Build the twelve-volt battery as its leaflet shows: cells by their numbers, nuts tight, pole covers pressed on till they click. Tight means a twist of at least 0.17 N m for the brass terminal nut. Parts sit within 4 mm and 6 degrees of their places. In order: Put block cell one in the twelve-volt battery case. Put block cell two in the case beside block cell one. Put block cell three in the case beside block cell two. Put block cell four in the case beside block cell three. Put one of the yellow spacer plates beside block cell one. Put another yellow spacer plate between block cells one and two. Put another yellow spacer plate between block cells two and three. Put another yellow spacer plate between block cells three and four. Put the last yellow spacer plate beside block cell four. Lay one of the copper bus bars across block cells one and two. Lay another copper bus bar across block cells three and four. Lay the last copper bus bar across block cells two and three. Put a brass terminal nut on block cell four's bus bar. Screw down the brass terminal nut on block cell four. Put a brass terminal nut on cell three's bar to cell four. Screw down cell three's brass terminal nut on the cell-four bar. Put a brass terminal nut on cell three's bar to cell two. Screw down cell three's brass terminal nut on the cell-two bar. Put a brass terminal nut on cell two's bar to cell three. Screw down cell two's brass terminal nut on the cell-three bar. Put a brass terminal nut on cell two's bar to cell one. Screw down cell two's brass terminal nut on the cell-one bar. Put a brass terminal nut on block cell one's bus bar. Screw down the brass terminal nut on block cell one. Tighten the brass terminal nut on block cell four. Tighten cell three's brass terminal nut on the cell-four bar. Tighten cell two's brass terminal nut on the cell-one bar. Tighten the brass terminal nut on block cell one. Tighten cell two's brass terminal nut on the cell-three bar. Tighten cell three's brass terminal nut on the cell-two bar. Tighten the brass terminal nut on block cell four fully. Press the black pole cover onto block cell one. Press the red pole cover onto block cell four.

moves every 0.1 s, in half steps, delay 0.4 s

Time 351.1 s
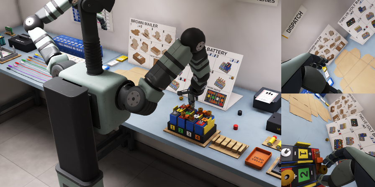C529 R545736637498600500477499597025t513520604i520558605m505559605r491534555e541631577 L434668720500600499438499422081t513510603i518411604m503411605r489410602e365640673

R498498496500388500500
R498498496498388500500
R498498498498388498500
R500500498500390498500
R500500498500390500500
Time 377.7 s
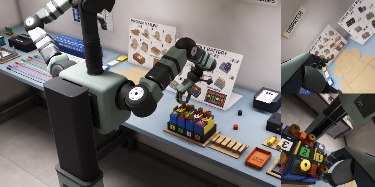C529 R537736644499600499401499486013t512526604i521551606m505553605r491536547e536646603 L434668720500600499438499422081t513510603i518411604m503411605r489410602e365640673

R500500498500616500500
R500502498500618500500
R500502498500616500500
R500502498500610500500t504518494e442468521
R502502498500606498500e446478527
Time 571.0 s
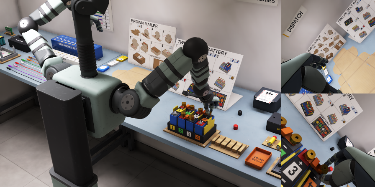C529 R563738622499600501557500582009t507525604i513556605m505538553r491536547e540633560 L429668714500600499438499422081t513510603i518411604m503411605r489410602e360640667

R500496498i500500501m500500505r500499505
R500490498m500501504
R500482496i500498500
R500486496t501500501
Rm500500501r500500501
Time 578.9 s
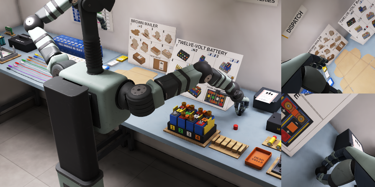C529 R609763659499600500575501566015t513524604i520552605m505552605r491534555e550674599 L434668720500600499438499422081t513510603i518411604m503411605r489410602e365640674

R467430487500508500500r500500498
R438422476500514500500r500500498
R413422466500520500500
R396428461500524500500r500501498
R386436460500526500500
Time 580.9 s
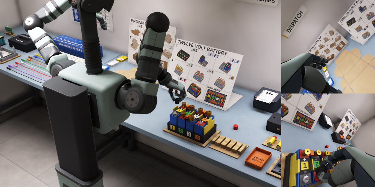C529 R526725630501600500600499503013t513526604i520552605m506552605r491536547e506620599 L434668720500600499438499422081t513510603i518411604m503411605r489410602e365640674

hold
hold
hold
R502502498
hold
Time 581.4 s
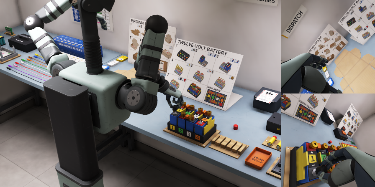C529 R525733630500600499600500502013t514526604i520552605m506552605r491536547e506624605 L434668721500600499438499422081t513510603i518411604m503411605r489410602e365640674

R500504496
R500506496
R500508496
R502508498
R500508498
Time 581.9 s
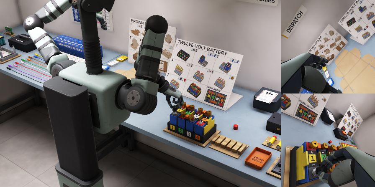C529 R525733629500600499600500502013t514526604i520552605m506552605r491536547e506625605 L434668721500600499438499422081t513510603i518411604m503411605r489410602e365640674

hold
hold
R502496498
R500488498
R500490496
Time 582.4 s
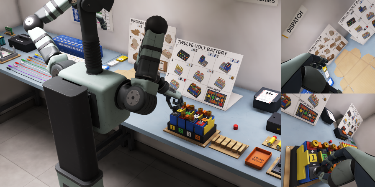C529 R525734629501600499600499502013t514525604i520551605m506551604r491536547e506626606 L434668720500600499438500422081t513510603i518411604m503411605r489410602e365640674

hold
hold
R500498498
hold
hold
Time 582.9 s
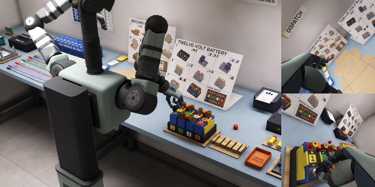C529 R525733629500600499600500502013t514525604i520551605m506552605r491536547e506624605 L434668721500600499438499422081t513510603i518411604m503411605r489410602e365640674

hold
R502498498
hold
hold
Rt502515496i498492497m499492497
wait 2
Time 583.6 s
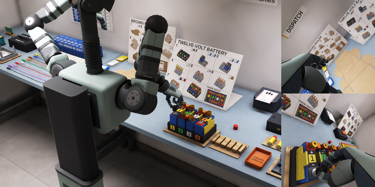C529 R525732629500600499600500502013t514525604i520551605m506552605r491536547e506624604 L434668720500600499438499422081t513510603i518411604m503411605r489410602e365640674

R500502496
R500504496
R500506498
R500506498
R500508498
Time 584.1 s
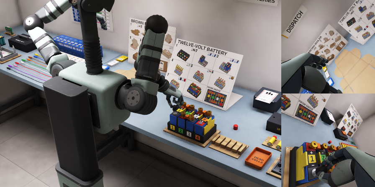C529 R525732629500600499600500502013t514525604i520551605m505551605r491536547e506624604 L434668721500600499438499422081t513510603i518411604m503411605r489410602e365640674

R500508496
R500506496t500516495m500494498
R500504496
R500502498
hold
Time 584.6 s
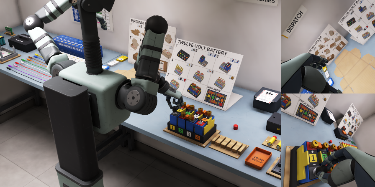C529 R525734629500600499600500502013t515525604i520551605m505551605r491536547e506626606 L434668721500600499438499422081t513510603i518411604m503411605r489410602e365640674

hold
R500506496t501519494i499491497m500491496
R500514496t502523492i498489496m500489495
R502518498t502523491i498488496
R500516498
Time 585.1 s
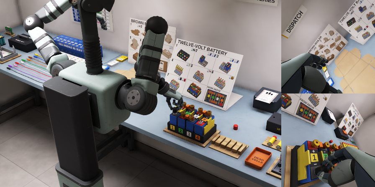C529 R525735629500600499600500502013t514525604i520551605m505551605r491536547e506626607 L434668720500600499438499422081t513510603i518411604m503411605r489410602e365640674

R500516498
R500522498
R500524498
R500526496
R498524496
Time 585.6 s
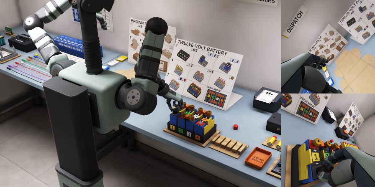C529 R525737629501600500600499502012t514526604i520551605m505551605r491536547e506628609 L434668720500600499438500422081t513510603i518411604m503411605r489410602e365640674

hold
R498518496
hold
Rt500521492i499492497m499491496
R498510496t499517494i499494498m499493497
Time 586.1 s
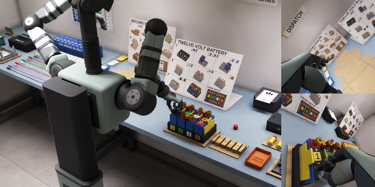C529 R525739630501600500600499502011t516526604i520550605m505550604r491536547e506630611 L434668720500600499438500422081t513510603i518411604m503411605r489410602e366639674

R498502496t499514495i499496498m500494498
R498494496t498511497i499496499m500495499
R498488496t498510497i499496499
R498488496t498509498i499496499m500495499
Rt499507498i499497499m500495498
R500492496i499496499
hold
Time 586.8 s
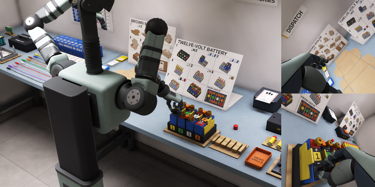C529 R525739630500600499600500502012t515526604i520551605m505552605r491536547e506629609 L434668721500600499438499422081t513510603i518411604m503411605r489410602e366640674

R500494496t499505498i500497499m500496498
R500496496t500502500i500499500m500499500
R500498496t500499500i500501500m500501500
R500500496
Ri500501500m500501500
Rt500499500i500501500m500501500
R500494498t500497500i500503500m500503500
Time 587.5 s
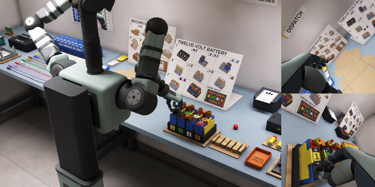C529 R525738630500600499600500502015t515525605i520553606m505553606r491536547e506628609 L434668721500600499438499422081t513510603i518411604m503411605r489410602e365640674

R500474498t499493500i500507500m500507500r500499502
R504454496t498493500i500507500m500508500r500498505
R520454494502498500500r500498505
R542464496m500502499r500498506e534482459
R578474497500494500500
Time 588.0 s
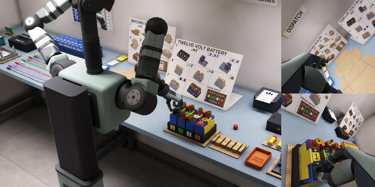C529 R525736630500600499600500502022t515522605i520556606m505556606r491536547e506627607 L434668721500600499438499422081t513510603i518411604m503411605r489410602e365640674

R610482498500492500500r500500503
R626490496500492500500
R634496494500490500500
R634504494500490500500
R632512494500490498500
